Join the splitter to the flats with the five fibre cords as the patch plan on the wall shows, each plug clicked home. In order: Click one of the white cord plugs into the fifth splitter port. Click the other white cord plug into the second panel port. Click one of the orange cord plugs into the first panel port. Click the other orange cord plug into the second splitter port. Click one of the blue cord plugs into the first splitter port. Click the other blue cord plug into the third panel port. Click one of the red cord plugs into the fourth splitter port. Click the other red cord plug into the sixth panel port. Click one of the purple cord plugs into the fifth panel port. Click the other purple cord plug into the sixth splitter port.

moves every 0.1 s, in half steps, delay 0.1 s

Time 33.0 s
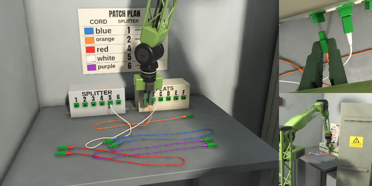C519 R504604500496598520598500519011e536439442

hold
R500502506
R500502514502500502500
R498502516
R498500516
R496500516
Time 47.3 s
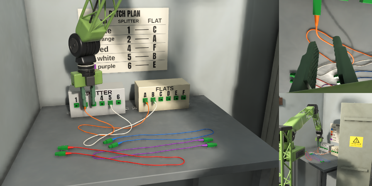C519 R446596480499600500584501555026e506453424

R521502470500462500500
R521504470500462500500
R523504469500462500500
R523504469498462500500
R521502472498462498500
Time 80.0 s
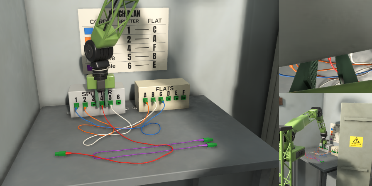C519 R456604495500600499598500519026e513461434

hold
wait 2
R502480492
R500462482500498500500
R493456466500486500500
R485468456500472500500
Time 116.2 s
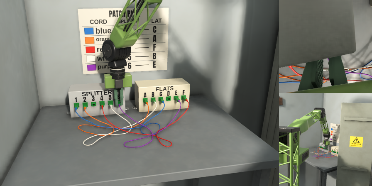C519 R474604499501600499598499519011e532464437

R500500500
R502500498
hold
hold
R502500500500500500515
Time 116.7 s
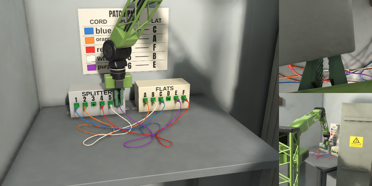C519 R474604499500600501598500519011e532462436

hold
hold
hold
hold
hold
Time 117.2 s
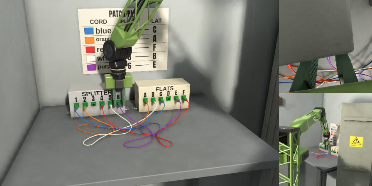C519 R474604499500600501598500519026e532462436

hold
R502478492
R504456482500500500519
R507434462
R511426446500500500540
R512422432500500500537
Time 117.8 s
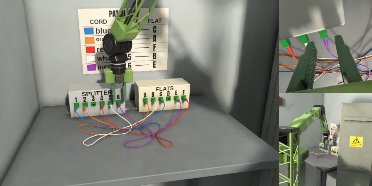C519 R475596494500600501598500519038e533453433

R514424428498500498540
R513436434498500498529
R511448444498500500524
R509460458
R505474474
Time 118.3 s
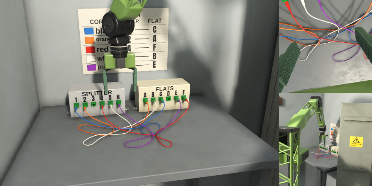C519 R478577477500600501598500519104e536431421

R502488486
hold
hold
hold
hold
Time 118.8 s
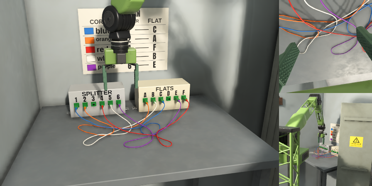C519 R479573473500600500598500519104e537427418

hold
hold
hold
hold
hold
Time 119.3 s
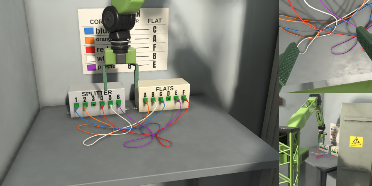C519 R479573473500600500598500519104e537427418

hold
hold
hold
hold
hold
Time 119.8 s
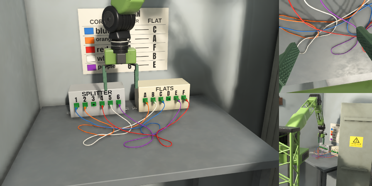C519 R479573473500600500598500519104e537427418

done
